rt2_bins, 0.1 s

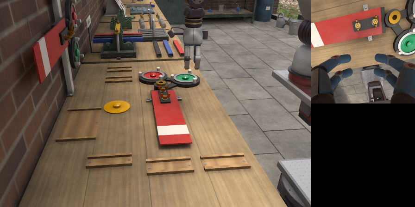R 803 51 163, -1 0 -100, -16 -99 0, 50, tips 18 -33 132, 18 33 132, -18 33 132, -18 -33 132. Base. Camera 1018 1017 522, -7 -88 -47, -100 9 -1

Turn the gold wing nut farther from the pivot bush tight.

1 128 128 128 128 128 128 154 128 128 128 128 128 128 128 128 128 128 128 128 128 128 128
